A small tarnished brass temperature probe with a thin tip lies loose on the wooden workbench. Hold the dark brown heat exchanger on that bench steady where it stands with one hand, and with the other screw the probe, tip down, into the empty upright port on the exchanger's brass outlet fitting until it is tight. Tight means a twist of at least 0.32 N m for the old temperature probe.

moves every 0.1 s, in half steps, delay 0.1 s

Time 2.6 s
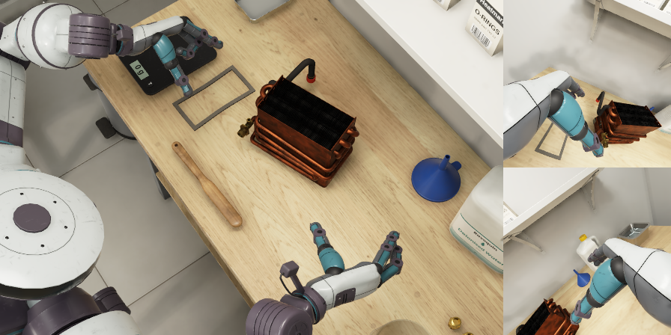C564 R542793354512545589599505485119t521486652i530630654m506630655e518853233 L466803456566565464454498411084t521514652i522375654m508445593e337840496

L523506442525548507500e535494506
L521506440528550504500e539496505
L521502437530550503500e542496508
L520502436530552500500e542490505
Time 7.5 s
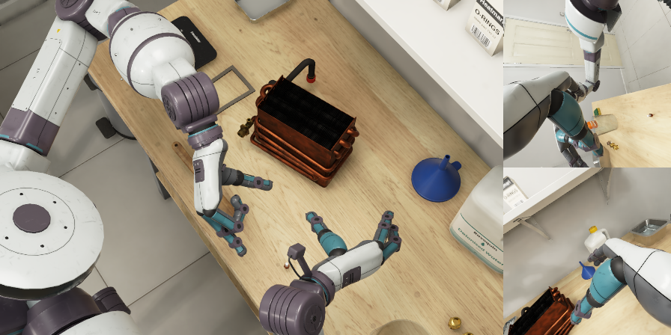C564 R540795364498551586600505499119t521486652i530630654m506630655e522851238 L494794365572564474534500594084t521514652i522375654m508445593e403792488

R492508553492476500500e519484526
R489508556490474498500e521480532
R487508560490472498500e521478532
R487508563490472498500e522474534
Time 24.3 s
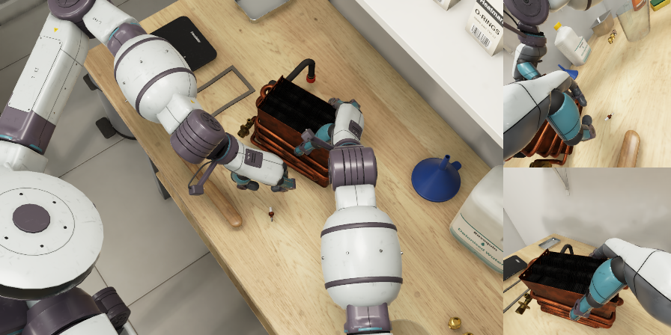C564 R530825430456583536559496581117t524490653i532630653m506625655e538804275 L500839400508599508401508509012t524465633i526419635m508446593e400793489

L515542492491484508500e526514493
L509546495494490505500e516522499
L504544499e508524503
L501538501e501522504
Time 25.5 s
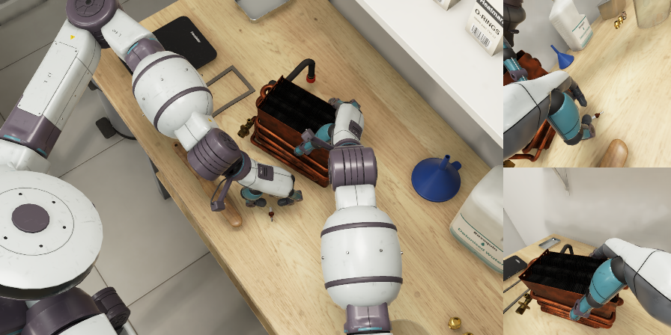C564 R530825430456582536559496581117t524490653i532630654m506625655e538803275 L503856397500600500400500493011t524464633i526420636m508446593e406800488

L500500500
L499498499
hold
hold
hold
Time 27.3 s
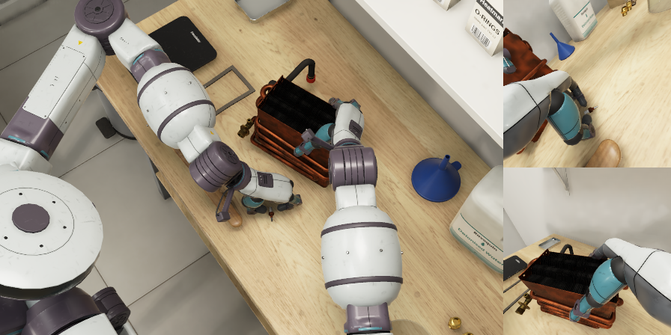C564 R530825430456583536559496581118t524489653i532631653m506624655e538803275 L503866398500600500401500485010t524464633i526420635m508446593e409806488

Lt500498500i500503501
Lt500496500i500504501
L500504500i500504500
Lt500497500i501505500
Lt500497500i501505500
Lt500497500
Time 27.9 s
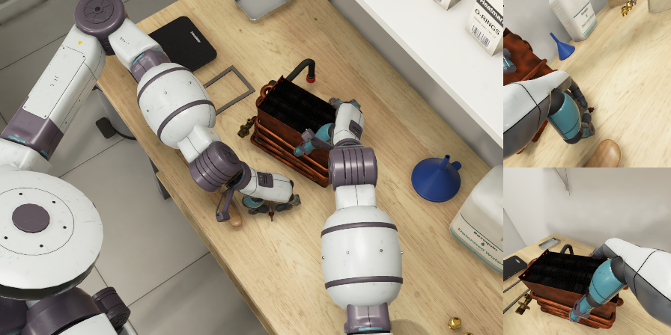C564 R530825430456582536559496581118t524489653i532631653m506624655e538803275 L503866398500600500401500485004t524460633i527425635m509446593e409806488

Lt500497500i500504501
Lt500496500i500504501
Lt500496500i500504501
Lt500496500i501504501
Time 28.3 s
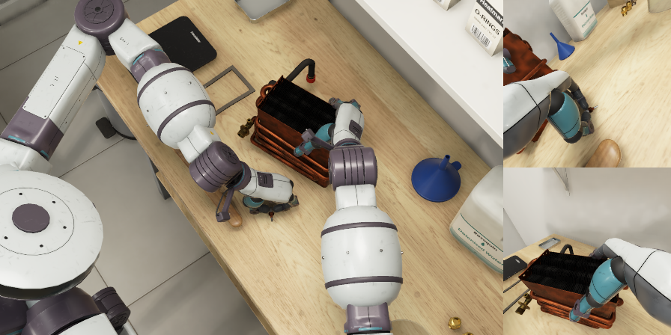C564 R530825430456583536559496581118t524489653i532631653m506624655e538803275 L503866398500600500401500485000t524457633i527431635m509446593e409806488

Lt500500499i500500501
Lt500499498i500501499m500500499
Lt500497498i500502498m500501496
hold
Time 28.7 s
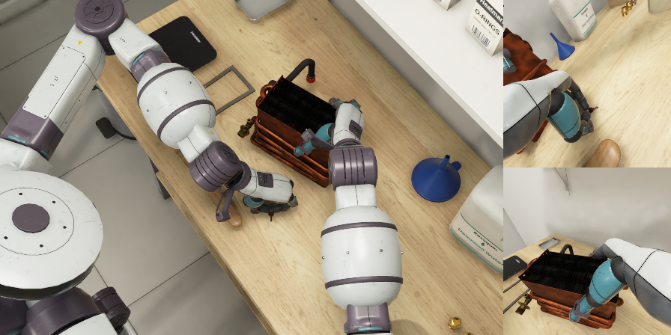C564 R530825430456582536559496581118t524489653i532631653m506624655e538803275 L503866398500600500401500485000t524455633i528432635m509446592e409806488

Lm500500496
Lm500500496
Lm500500496
Lm500500496
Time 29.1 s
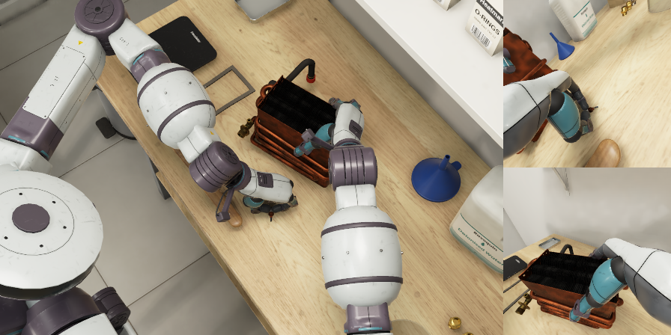C564 R530825430456583536559496581118t524489653i532631653m506624655e538803275 L503867398500600500401500485000t524454633i528433634m509446587e409806488

L501498501
L503492500m500499497e500488500
L503484500e500480497
L501482499
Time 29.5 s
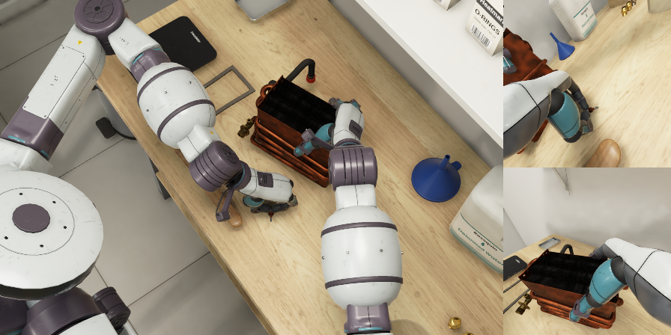C564 R530825430456583536559496581119t524489653i532631653m506624655e538804275 L503866398500600500401500485000t524454633i528433635m509446583e409805488

L501478501
L500484500
L501486501
L501494499
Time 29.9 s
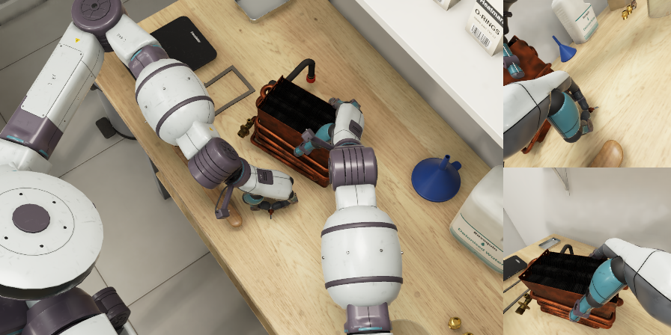C564 R530825430456583536559496581119t525488653i532631653m506624655e538803275 L503862398500600500401500485000t524454633i528433635m509445582e408803488

hold
hold
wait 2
R500512500497500503500 L501498501503504500500
R500518500 L501496504504508499500
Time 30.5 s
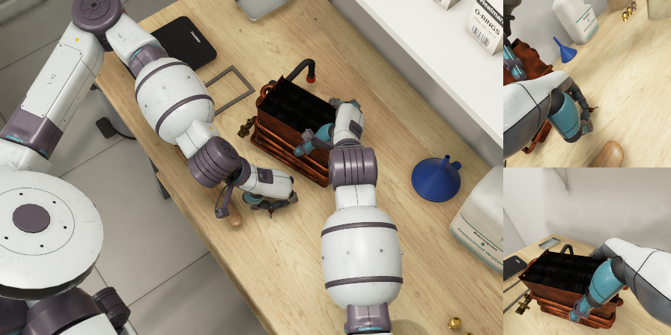C564 R530825430456583536559496581119t525488653i532631653m506624655e538803275 L503861398500600500401500485000t524454633i528433635m509445582e408802488

R500522500 L500492506509514498500
R500526500496500504500t498515503i499492502 L500490506511522498500
R499530501t497515503i497489503m500498500 L500484506514528498500
R499534501497500506500 L500482508517532498500e486478502
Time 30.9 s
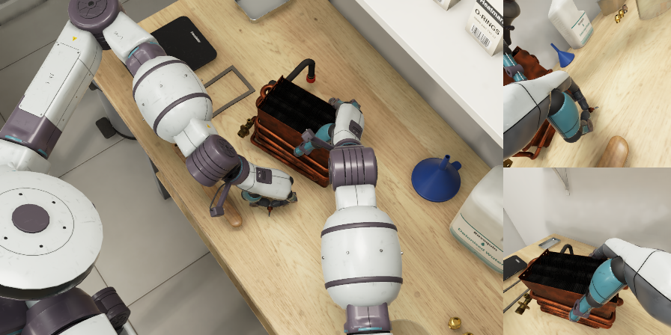C564 R531825430456583536559496581118t525489653i533631653m506624655e538804275 L503859399502600506400502495000t524454633i528433635m509445582e407801488

R499538501e501508501 L499482511517534498500e481476503
R499542501e503516506 L499482511517532498500
R499546501494498505500 L499484511517532498500
R499550501 L501482510517534498500
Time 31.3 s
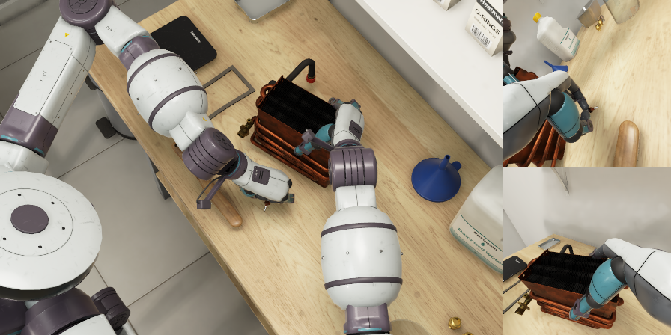C564 R530825430456582536559496581117t525491653i533631653m506624655e538804275 L502855401506598518402503519000t524454633i528433635m509445582e404796489

R497554503 L501484513517534498500
R497556503494498508500 L501482513516532496500
R497556503 L499480517517530495500e473480506
L496478520519530491500
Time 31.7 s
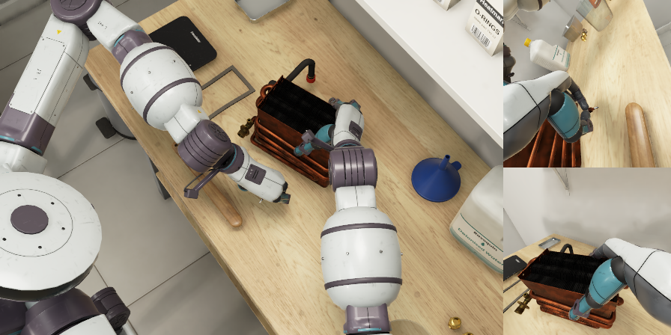C564 R531826430456582536558496581118t526490653i533632653m506625655e538805275 L501850403515595529409501542000t524454633i528433635m509445582e400794490

L495474524519528485500
L493472528518526481500
L492470529517524480500
L490470528517524480500
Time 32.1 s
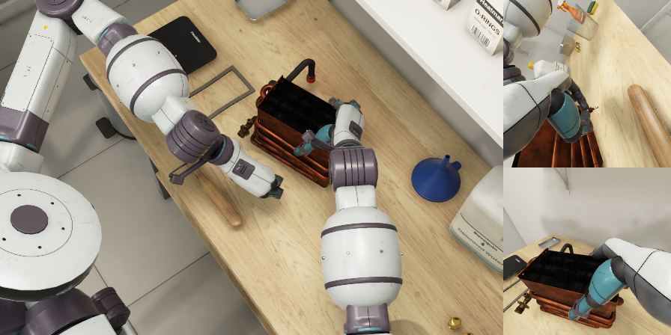C564 R531826430456582536558496581118t526490653i533632653m506625655e538805275 L500845407529589537419502559000t524454633i528433635m509445582e391792492

L492468529518524478500
L492468529518524478500e433502512
L493470531518524478500e432502511
L493470531519524480500
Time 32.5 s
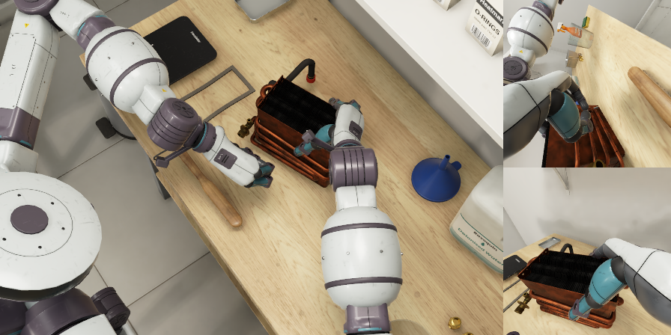C564 R531826430456582536558496581118t526490653i533632653m506625655e538805275 L498837413549577541431505572000t524454633i528433635m509445582e377793495

L494470532518524478500
L491472532518526478500
L491472532518526478500
L493470534518524478500
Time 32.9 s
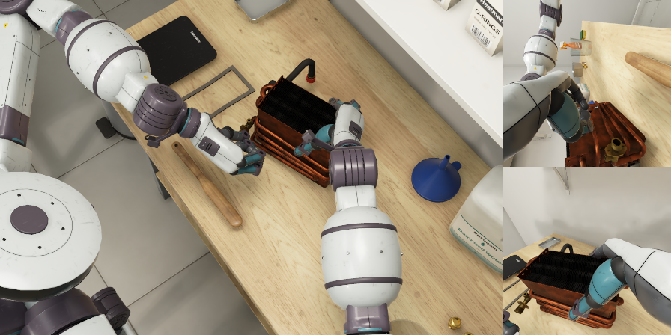C564 R531826430456582536558496581118t526490653i533632653m506625655e538805275 L495828419570559540448504585000t524454633i528433635m509445582e362795497

L496470534518524478500
L496474534517524480500
L494478535514522477500
L495486537510520475500
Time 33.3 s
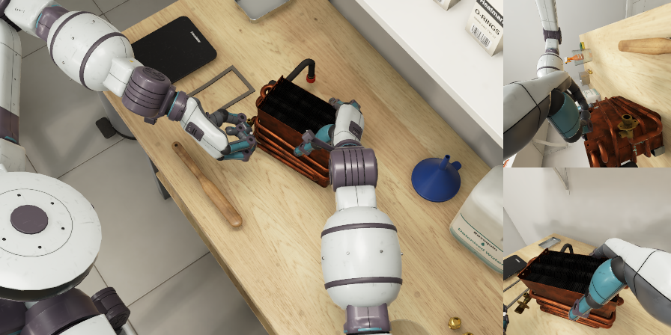C564 R531826430456582536558496581118t526490653i533632653m506625655e538805275 L493821424583544534462499593000t524454633i528433635m509445582e348798497

L500498538503518473500t502498500i501503499m500499499
L501510540494514470500
L502520541489510467500
L502526541487508465500
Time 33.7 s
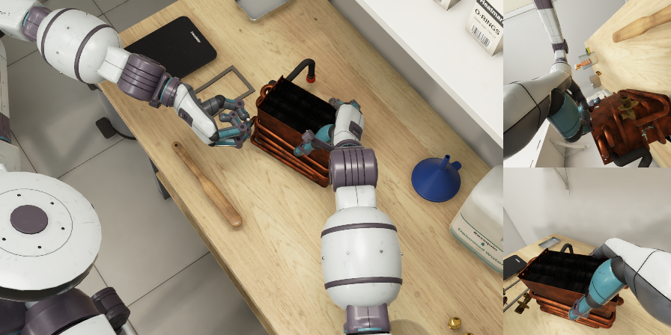C564 R531826430456582536558496581118t526490653i533632653m506625655e538805275 L492817431595522523476501597000t525455633i528433635m509445581e335804496

L504528537487508468500t500497499i500503499
R497554503494500508500 L504526531487508474500
L504518526491506481500e490508498
L505514517495504488500e496506498
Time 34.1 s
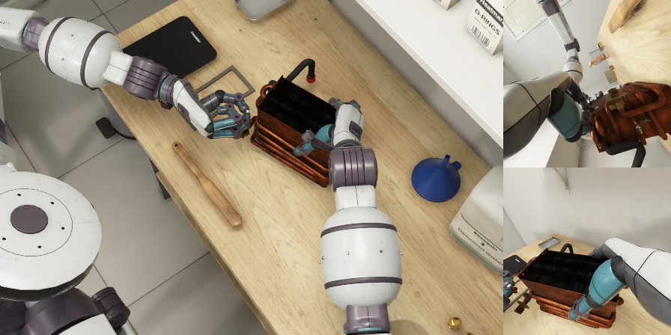C564 R531826430456582536559496581118t526490653i533632653m506625655e538804275 L491820438599502516484515598000t525454634i528433635m509444581e328814495

L507508510e500504500
L505506506499500499500
L506506503
hold
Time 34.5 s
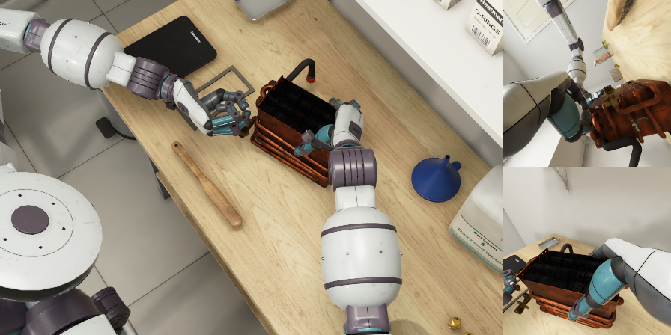C564 R531826430456583536559496581118t526490653i533632653m506625655e538805275 L491821440599497514486518598000t525454634i528433635m509444581e328814495

hold
L508506503501498501500
L508506503501494501500
L508506503501490504500
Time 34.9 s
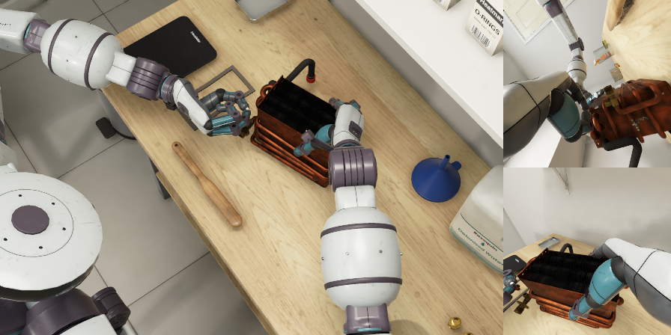C564 R531826430456583536559496581118t526490653i533632653m506625655e538805275 L491821440599497515486517597000t525454634i528433635m509444581e328815495

L506508503503490506500
L504508499504492504500e500506500
L504508499503494503500
L506508500501492504500
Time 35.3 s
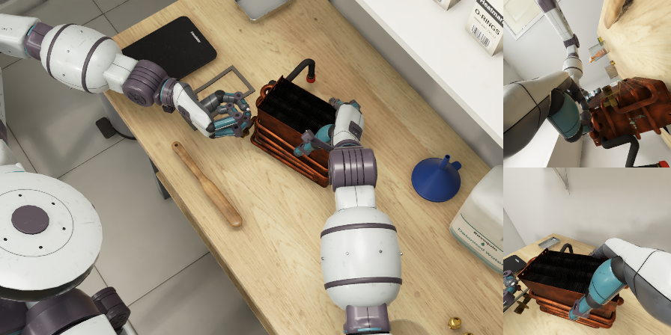C564 R531826430456583536559496581119t526490653i533632653m506625655e538805275 L491822440598499522479515597000t525454634i528433635m509444581e328819495

L507510502501490504500e508456500
Re503516503 L507508505503488506500e507450499
L507510505504488507500e509448498
L505510506504488507500
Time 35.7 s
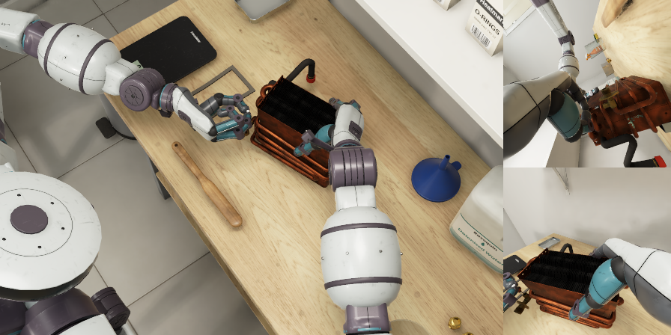C564 R531826430456583536559496581119t526490653i533632653m506625655e538804275 L491823440596501528472513595000t525454634i528433635m509444581e329811495

L507510505503490506500
L507508505501492504500
hold
L506504503501498501500
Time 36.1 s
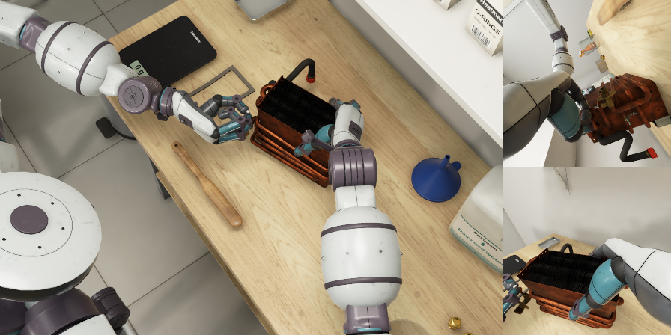C564 R531826430456583536559496581119t526490653i533632653m506625655e538804275 L491824440594503535465510593000t525454634i528433635m509444581e331802495

L506504503
hold
hold
hold
L507508505
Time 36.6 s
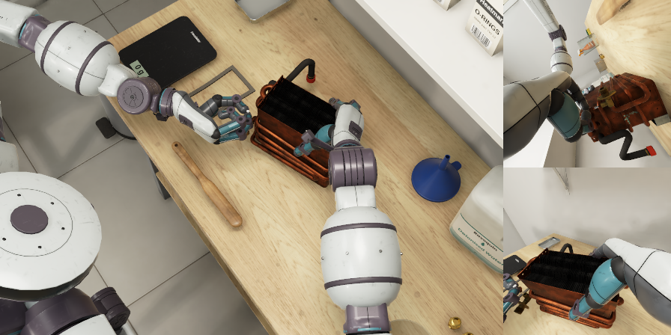C564 R531826430456583536559496581118t526490653i533632653m506625655e538804275 L491824440593503536464509593000t525454634i528433635m509444581e331801495

L510510508
hold
hold
hold
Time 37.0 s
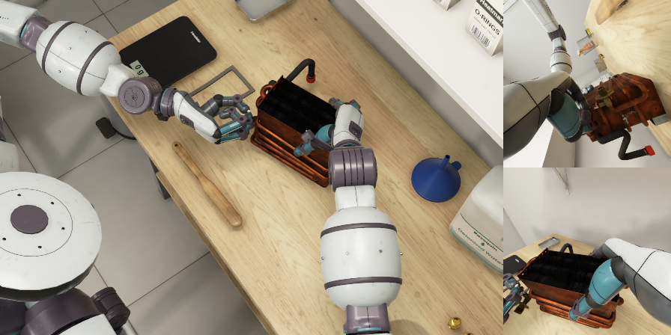C564 R531826430456583536559496581118t526490653i533632653m506625655e538804275 L492824441593503536464509593000t525454634i528433635m509444581e332802495

L506506503
hold
L506508503
L506508503
L506512503
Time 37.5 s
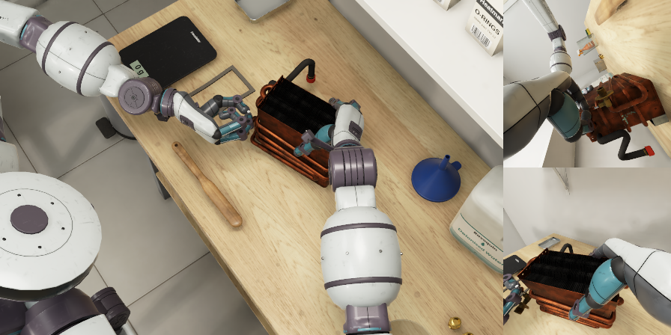C564 R531826430456583536559496581118t526490653i533632653m506625655e538804275 L491825441593503536464509593000t525454634i528433635m509444581e332802495

L506514503
L506516503t500497499i501504498
L506514503
hold
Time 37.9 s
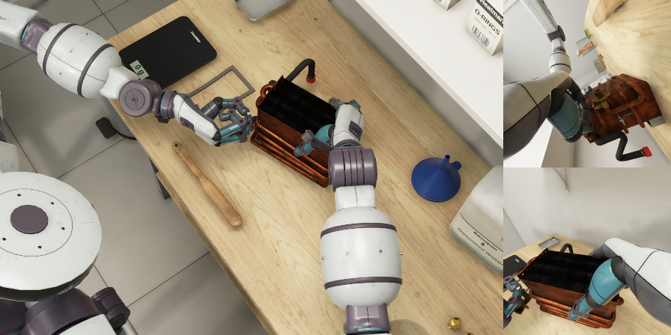C564 R531826430456583536559496581118t526490653i533632653m506625655e538804275 L491827440593504536464509593000t525454634i528433635m509444581e332803495

hold
hold
L507508505
L507512505
L506514503
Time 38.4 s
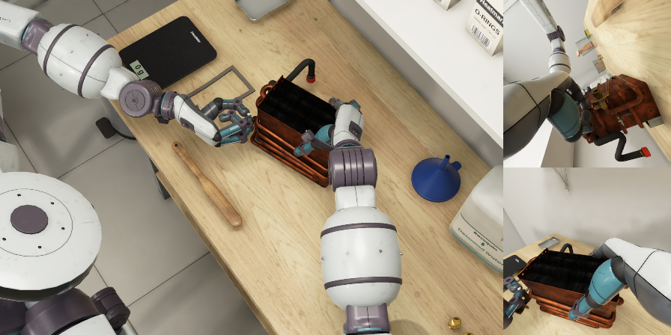C564 R531826430456583536559496581118t526490653i533632653m506625655e538804275 L491828441593504536464509593000t525454634i528433635m509444581e332803495

L506512503
hold
L507508505
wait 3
Le500490500
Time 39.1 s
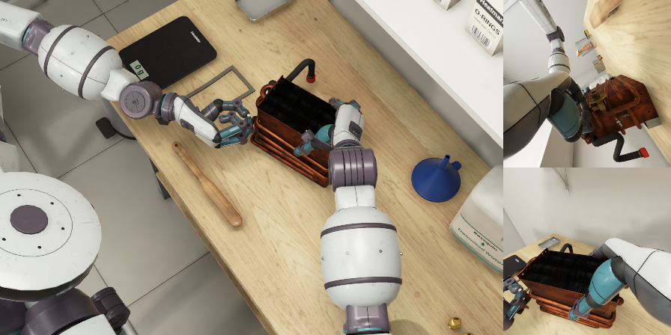C564 R531826430456583536559496581118t526490653i533632653m506625655e538804275 L491829440593503536464509593000t524454633i528433635m509444581e332804496

Le506480497
Le506476497
Le506472497
Le507466496
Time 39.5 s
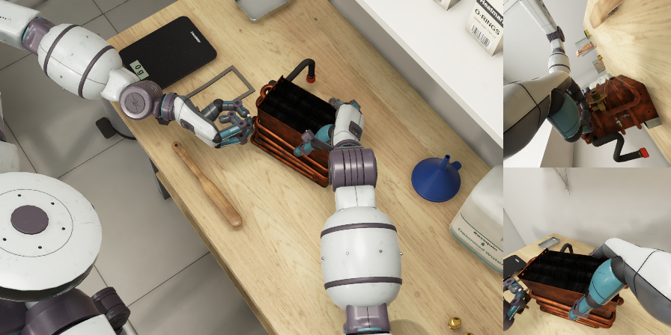C564 R531826430456583536559496581118t526490653i533632653m506625655e538804275 L491829440593503536464509593000t524454633i528433635m509444581e333801495

L505506506e506464495
Le507464493
Le510466493
hold
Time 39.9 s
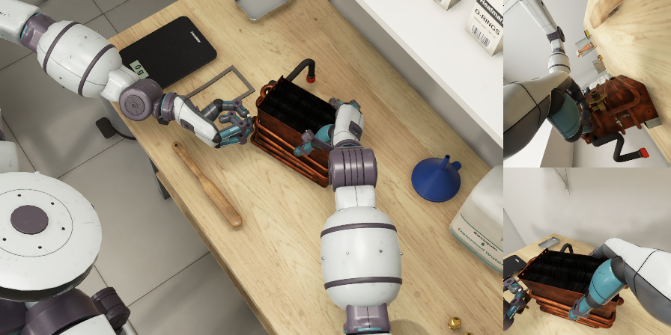C564 R531826430456583536559496581118t526490653i533632653m506625655e538804275 L491829440593503535464509593000t524454633i528433636m509444581e334794494

hold
hold
L507506505499504501500
L507506505499510501500m500501501
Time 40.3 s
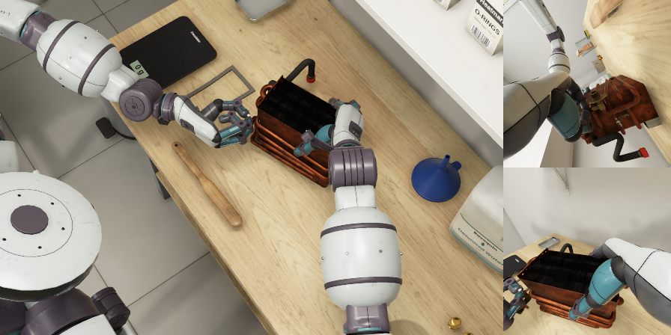C564 R531826430456583536559496581118t526490653i533632653m506625655e538804275 L491829440593503536464509593000t524454633i528433636m509444581e335791494

L504506504500514500500m500501502
L504506504500514500500t501497499i500504497
L506504503500516500500t501496499i500505497
L505504506500514500500m500499499e487560504
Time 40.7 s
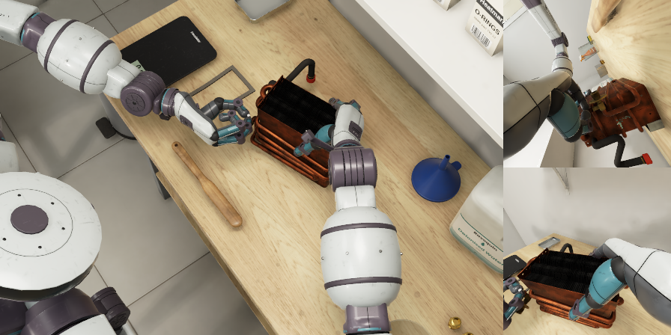C564 R531826430456583536559496581118t526490653i533632653m506625655e538804275 L491829440596504528472509596000t524454633i528433636m509445582e332799495

L505504506500512500500t501495498i501506496m500499498e491542502
L505504506500512500500e496524501
L507504507500512500500m500500498e500504500
L507504507499514501500e504476499
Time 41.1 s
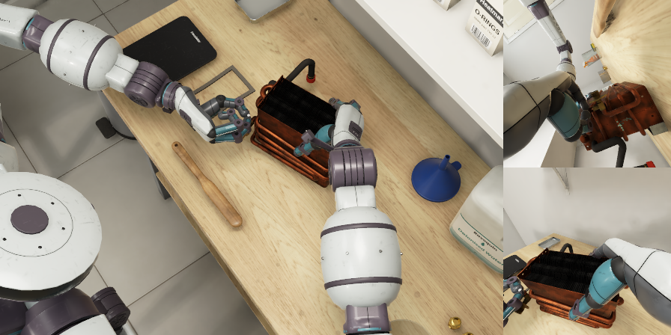C564 R531826430456583536559496581118t526490653i533632653m506625655e538804275 L491829440598503518481509598000t524453633i527433636m509444581e329808495

L507504507499516501500e509458498
L507504507500520500500e514458498
L505502509500524500500e513466499
L505502509500528500500e520474501
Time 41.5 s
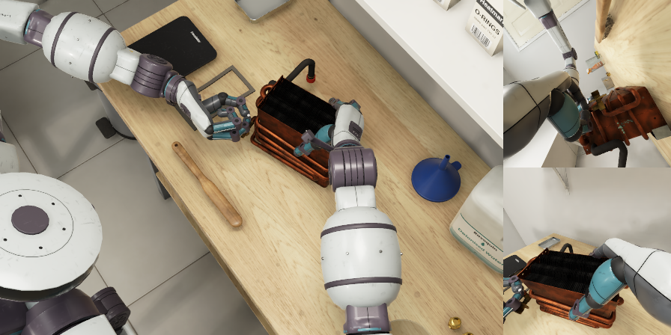C564 R531826430456583536559496581118t526490653i533632653m506625655e538804275 L491829440600504507493509599000t524453633i527433636m509445580e330802495

L507502510499530501500e527482503
L508502509499530501500e531488504
L508502509500528500500e529496506
L508502509500528500500e531504507
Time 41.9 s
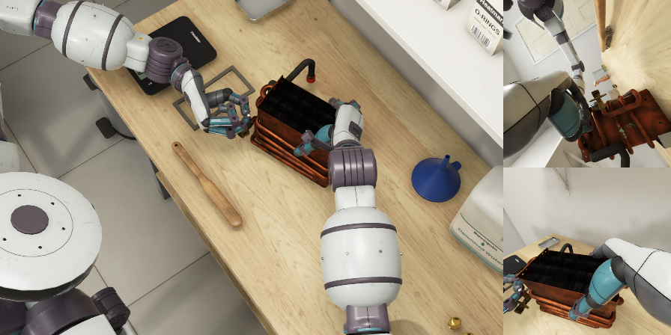C564 R531826430457583536559496581118t526490653i533632653m506625655e538804275 L491829440599504486514509599000t524453633i527433636m509445580e335799495

L508502509500528500500e534506507
L508502509500524500500e532504506
L507504507500516500500t501498500i501504498
L507504507499508499500t501500500i500501500
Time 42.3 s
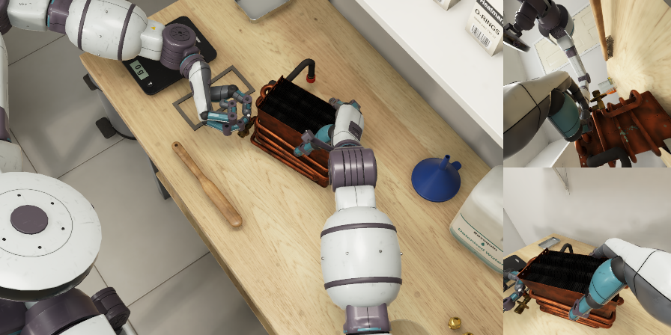C564 R531826430457583536559496581118t526490653i533632653m506625655e538804275 L491829439595504469530509595000t524453633i527432636m509445580e342800497

Lt500501500i500499500
L507502505
L508502503499500501500t500502500i500499499
Lt500502500
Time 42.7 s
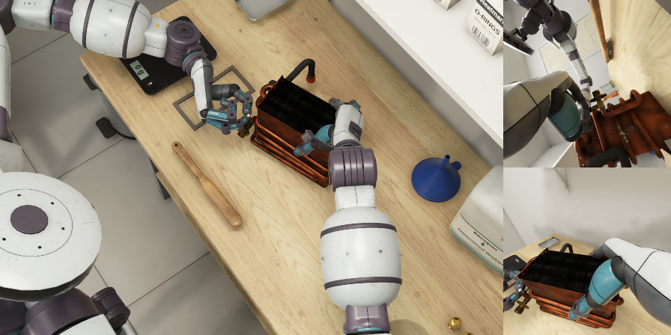C564 R531826430456583536559496581118t526490653i533632653m506625655e538804275 L491829440593504464535509593000t525453633i527431636m509445580e343800497

Lt500505500i499496500
Lt500508500i499490500m500501506
Lt500506500m500500507
Lt500503500i500496499m500500507
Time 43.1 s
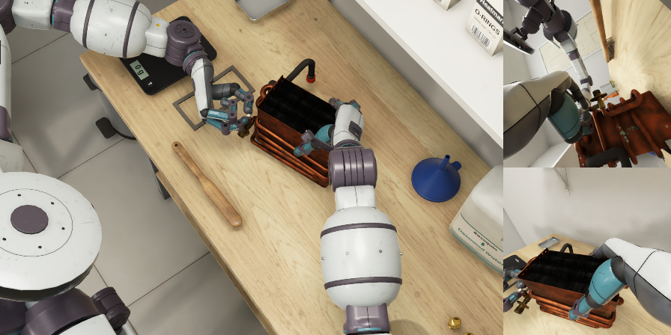C564 R531826430456583536559496581118t526490653i533632653m506625655e538804275 L491829440593504464535509593002t524458633i527426636m509445581e344800497

Lm500500507
Li500501500m500501506
hold
Lm500500502
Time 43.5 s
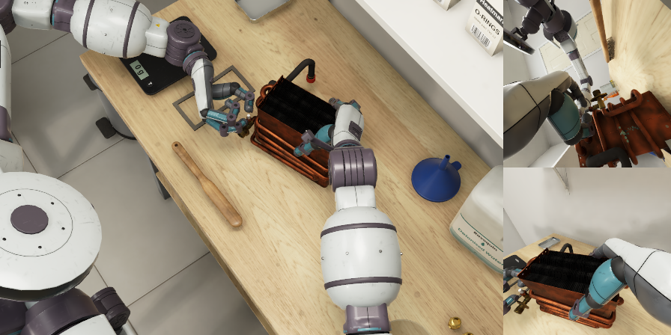C564 R531826430456583536559496581118t526490653i533632653m506625655e538804275 L491829440593504464535509593007t524461633i527422635m509446591e344800497

hold
hold
L500504506
L495502507e489510499
L490498509501498504500e475514499
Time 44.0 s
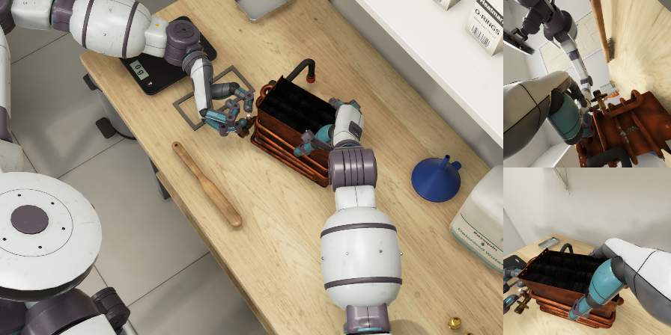C564 R531826430456583536559496581118t526490653i533632653m506625655e538804275 L490829440593504464535509593007t524461633i526422635m509446593e343800497

L485496511504496507500e469508496
L481490509506494513500e459502494
L481488506508490520500e459496491
L483486505510486526500e461490490
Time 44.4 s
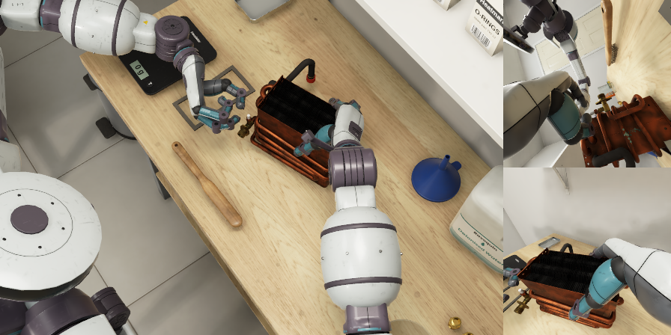C564 R531826430457583536559496581118t526490653i533632653m506625655e538804275 L486827441594511468531508595007t524461633i526422635m509446593e337802496

L483488502511486527500e468484489
L484484504511486527500e469484490
L486488502510488526500e478480490
L490490504509490522500e483484494
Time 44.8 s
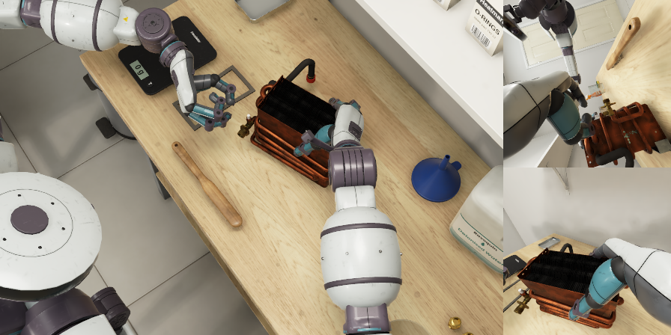C564 R531826430457583536559496581119t526490653i533632653m506625655e538804275 L481824442593531479520505598007t524461633i526422635m509446593e329799494

L496494504506492516500e490488495
L501498504
hold
L507506505500500503500
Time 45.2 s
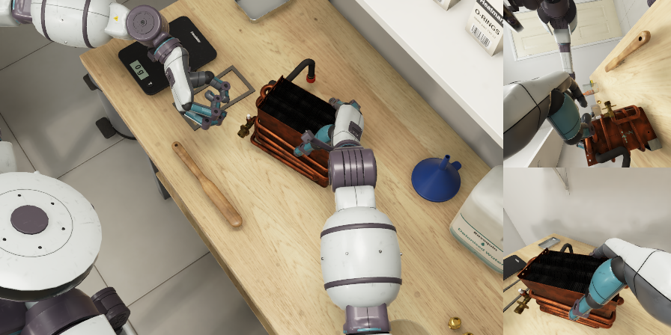C564 R531826430457583536559496581118t526490653i533632653m506625655e538804275 L479823442591540485515503599007t524461633i526422635m509446593e326797493

hold
hold
hold
Lt500504506i498495507
Lt500516516i496479517
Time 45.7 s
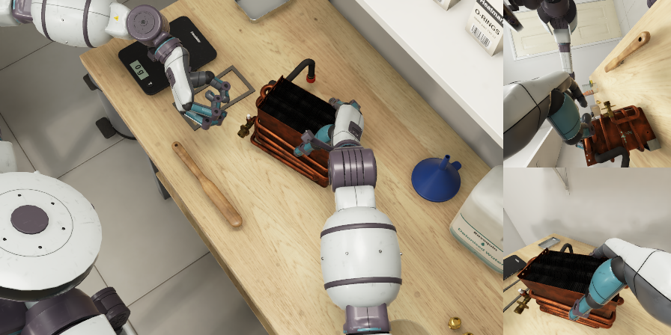C564 R531826430457583536559496581118t526490653i533632653m506625655e538804275 L479823442590541485515503599007t524461633i526422636m509446593e327796493

Lt499535520i495461518
Lt499543513i498461509
Lt498532504i500472500
Lt498519498
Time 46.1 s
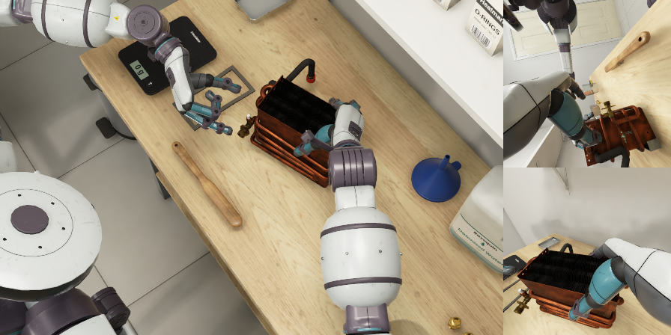C564 R531826430457583536559496581118t526490653i533632653m506625655e538804275 L479823442590541485515503599069t523502655i521379655m509446593e327796493

hold
hold
Li500499500
Rt496521504i496483505m500495501 Lt500493501i500508501
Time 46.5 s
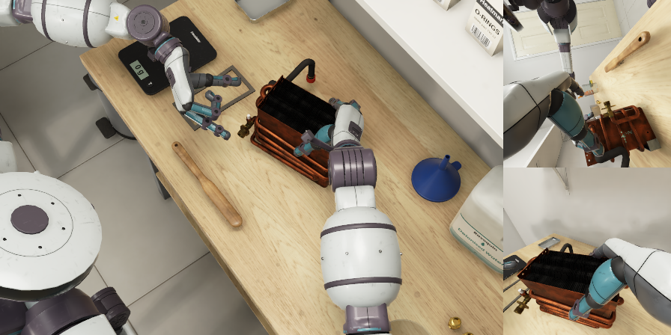C564 R531826430457583536559496581118t526490653i533632653m506625655e538804275 L479823442590541485515503599085t522513652i522371653m509446593e327796493

Rt496533504i496476506m500490501 L506504503500498503500t500490502i500511502
Rt497535504i496475506 L507502502500498506500t500488501i500511501e504504502
L511502501500496508500t499489500i499506499e506502503
L513504502499494511500t499490500e513496502
